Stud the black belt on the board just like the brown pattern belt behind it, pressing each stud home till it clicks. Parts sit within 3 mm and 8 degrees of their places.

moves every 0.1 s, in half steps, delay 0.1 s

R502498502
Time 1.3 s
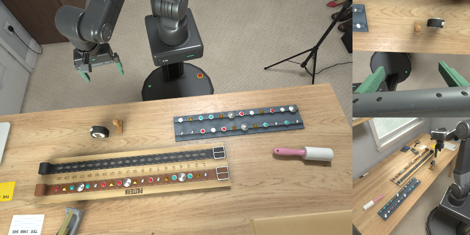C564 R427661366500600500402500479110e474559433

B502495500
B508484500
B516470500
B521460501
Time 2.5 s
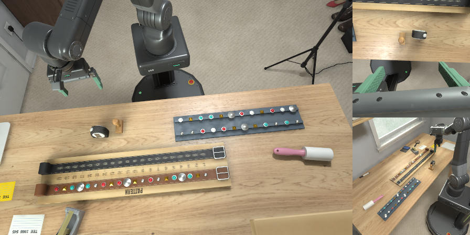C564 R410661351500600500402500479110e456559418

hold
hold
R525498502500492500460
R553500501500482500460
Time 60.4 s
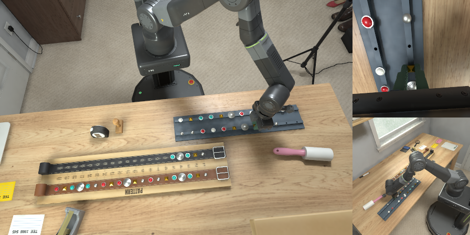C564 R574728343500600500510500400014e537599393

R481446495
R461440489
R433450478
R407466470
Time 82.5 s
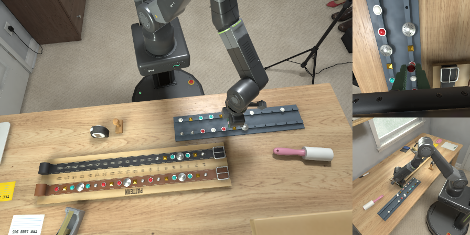C564 R538714338500600500509500400018e513583390

R391498459
R391498461
R391498461
R391498459
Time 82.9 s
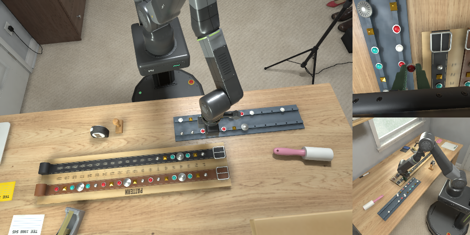C564 R515713329500600500509500400018e501582384

R393498458
R393500458
R393500458
R391498459
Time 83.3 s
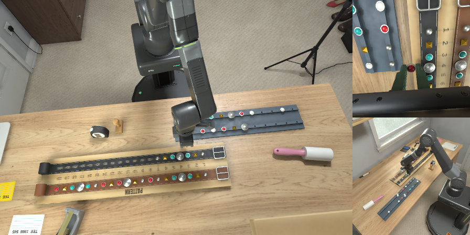C564 R492714320500600501509500400018e489583377

R391500461
R393508460
R399518461
R424528471
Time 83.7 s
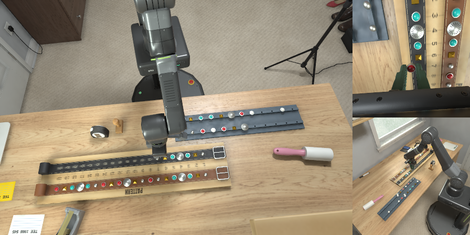C564 R469715310500600500509500400018e476587370

R452534482
R479524494
R494508499
hold
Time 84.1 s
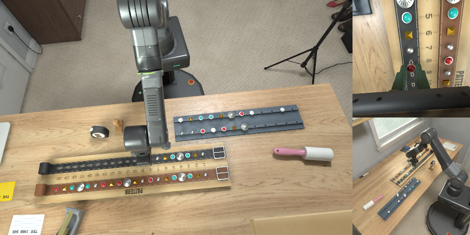C564 R460721307500600500509500400018e473592366

hold
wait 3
R503498504
hold
hold
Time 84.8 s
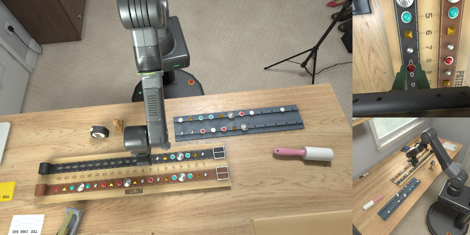C564 R460721307500600500509500400018e473591366

hold
R500512502
R500522502
R500522502
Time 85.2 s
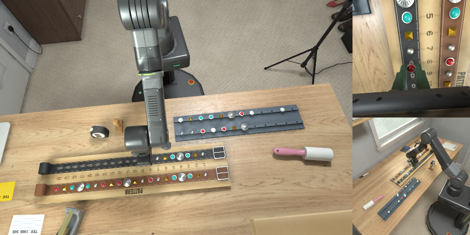C564 R460723307500600500509500400018e473593365

R500512502
R500508502
R500508502
R500508502
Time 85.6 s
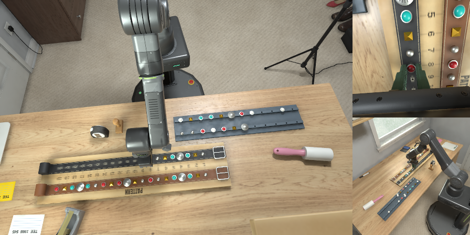C564 R460726307500600500509500400018e473595363

R500506502
R500506502
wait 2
R502502502500500500515
R502498502
hold
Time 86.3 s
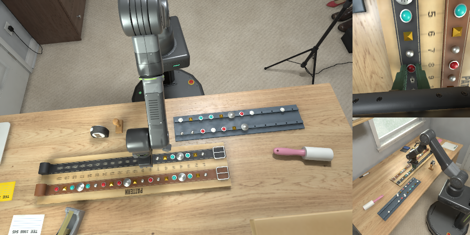C564 R460726307500600500509500400018e473595363

hold
R500498502
R498496502
R500482502
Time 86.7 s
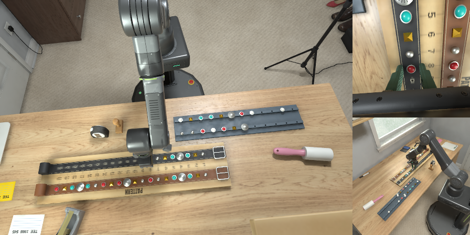C564 R460726307500600500509500400033e473595363

R503466504
R519452513
R537448526
R562458542
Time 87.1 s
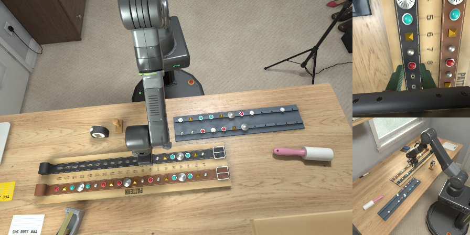C564 R463719309500600500509500400033e475588369

R581472554
R588486559
R590494561
R590500561
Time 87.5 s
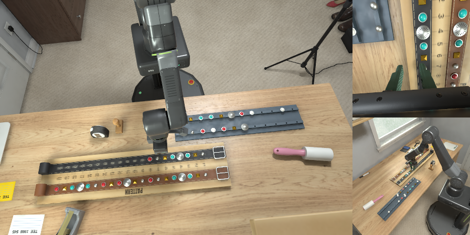C564 R480714320500600500509500400033e485581378

R590504561
R588514559
R581524554
R558538540
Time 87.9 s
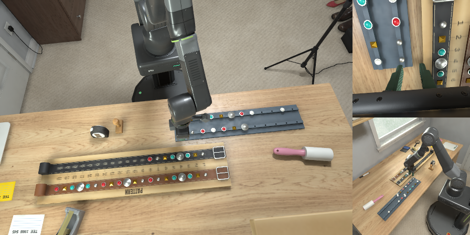C564 R499716332499600500509500400033e497580384

R533542525
R512528510
hold
R498500502
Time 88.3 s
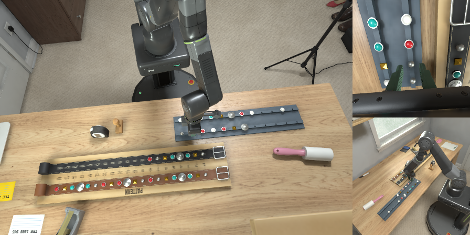C564 R505723337500600500509500400033e501583382

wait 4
R498498500
hold
hold
hold
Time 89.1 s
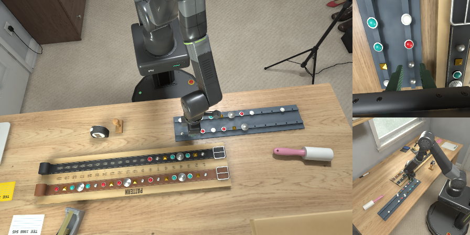C564 R505723337500600500509500400033e501583382

R498512502
R498524502
R498524502
R500516502
hold
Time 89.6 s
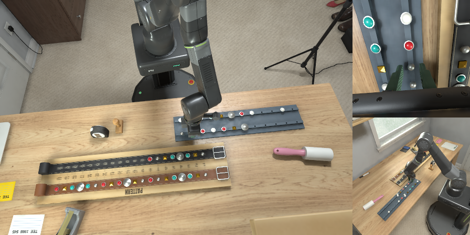C564 R505727337500600500509500400033e502586379

hold
R498498500
R498500500500500500468
hold
hold
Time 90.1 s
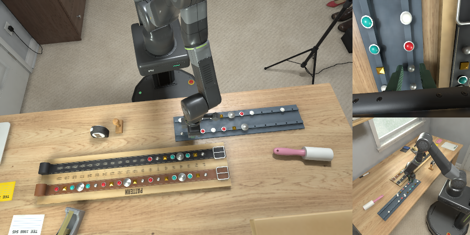C564 R505728337500600500509500400033e502587379

hold
hold
hold
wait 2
R500482502
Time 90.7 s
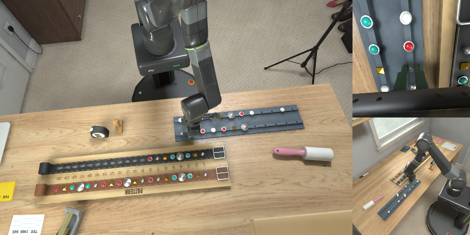C564 R505728337500600500509500400014e502587379

R498466500
R485450495
R469444485
R446450471
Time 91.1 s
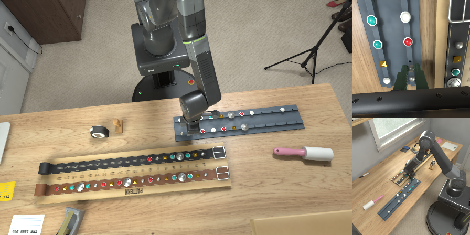C564 R502718335500600500509500400014e498581383

R425466459
R414482451
R410492451
R410496453
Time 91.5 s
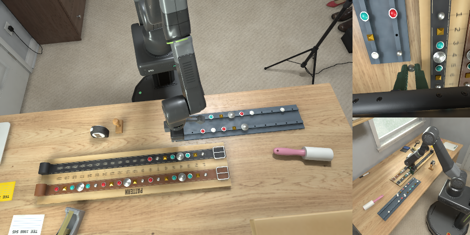C564 R485714325500600500509500400014e487580380

R412496453
R412500451
R412504451
R414510451
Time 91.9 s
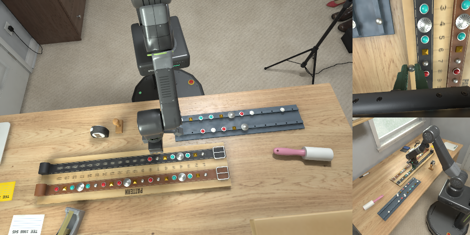C564 R466714314500600500509500400014e476584373

R419518456
R439528468
R462534481
R484524493
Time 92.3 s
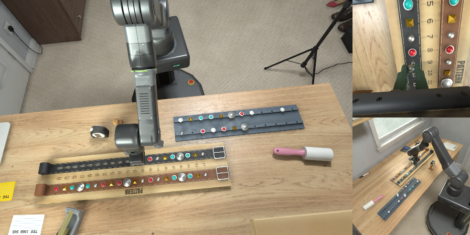C564 R453720307500600500509500400014e469592366

hold
hold
hold
R500498500
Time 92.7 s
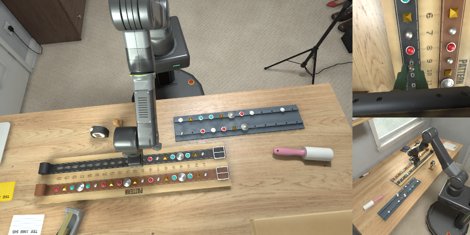C564 R452721306500600500509500400014e468592365

hold
R500504502
R500516502
R500522502
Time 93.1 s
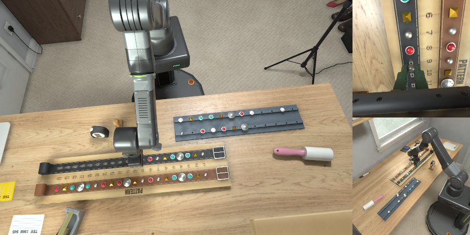C564 R452723306500600500509500400014e468593364

R500516502
R500510502
R500508502
R500508502
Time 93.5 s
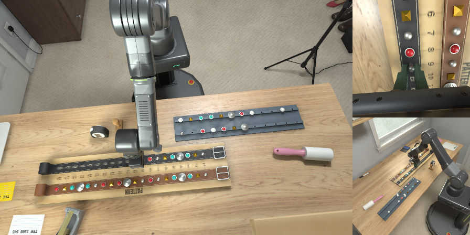C564 R452726306500600500509500400014e468595363

R500508502
R500506502
hold
hold
R498502500500500500514
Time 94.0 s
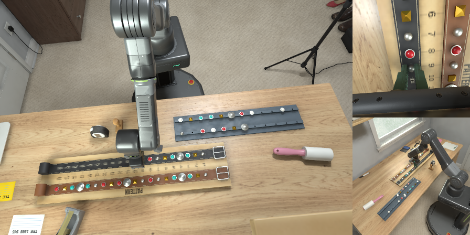C564 R452726306500600500509500400014e468596362

R498500500500500500519
R498498500
hold
hold
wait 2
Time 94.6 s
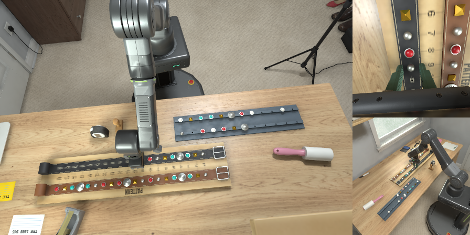C564 R452726306500600500509500400032e468596362

R503496504
R502484502
R505468503
R520450509
R544444516
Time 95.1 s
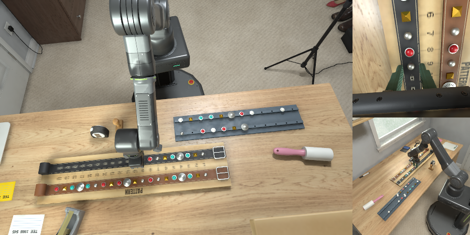C564 R453722306500600500509500400032e469592366

R574454525
R594472536
R604488538
R606496538
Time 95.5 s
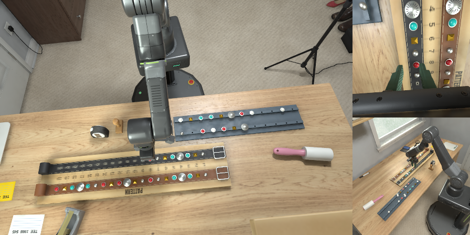C564 R469714312500600500509500400032e479585373

R606498538
R605498540
R606498538
R606498538
